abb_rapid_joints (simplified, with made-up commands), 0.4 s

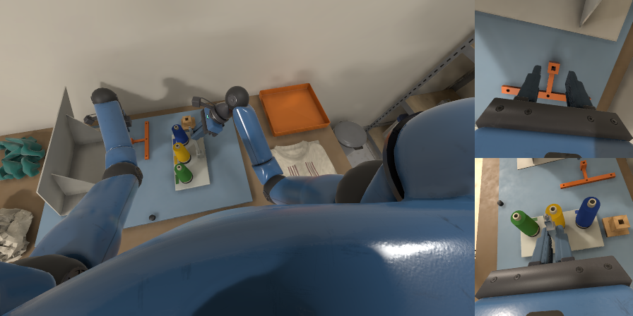R joints -13 14 111 46 -103 126, 480 46 208, 5 72 -69, 100 -7 0, 11. L joints 9 39 59 -13 -96 -104, 648 363 86, 2 21 -98, 100 -7 0, 44. Torso joints 666. Base. Camera 79 0 792, 41 -12 -90, -27 -96 1
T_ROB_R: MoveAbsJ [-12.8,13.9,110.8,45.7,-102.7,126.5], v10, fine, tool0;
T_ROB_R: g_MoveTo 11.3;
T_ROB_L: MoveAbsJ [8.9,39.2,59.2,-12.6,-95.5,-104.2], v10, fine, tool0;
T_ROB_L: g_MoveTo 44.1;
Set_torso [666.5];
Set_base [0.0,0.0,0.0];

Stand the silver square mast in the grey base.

T_ROB_R: MoveAbsJ [-12.7,13.9,110.7,45.8,-102.7,126.4], v10, fine, tool0;
T_ROB_R: g_MoveTo 38.3;
T_ROB_L: MoveAbsJ [8.9,39.1,59.3,-12.6,-95.6,-104.3], v10, fine, tool0;
Set_base [0.0,0.2,0.0];
